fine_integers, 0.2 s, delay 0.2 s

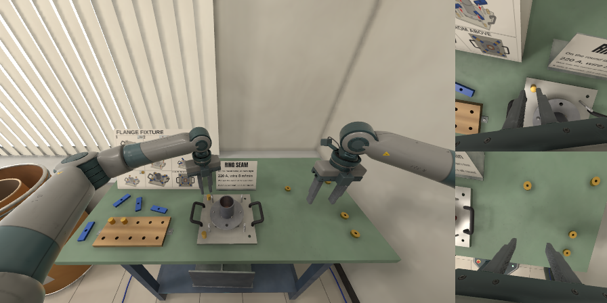R 488 -339 294, 0 0 -100, 0 -100 0, 70. L 589 93 228, 0 0 -100, 33 -94 0, 25. Base. Head 0 35. Camera 144 -2 756, 81 0 -58, 0 -100 0
48829,-33911,29370,-31373,15,-5,6983,58882,9340,22841,-30963,-5231,-54,2463,0,0,0,4,6185

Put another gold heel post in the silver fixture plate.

48825,-33862,29388,-31385,15,-11,6983,55586,18643,24342,-31182,-3565,53,2763,1,-11,-2,6,6185
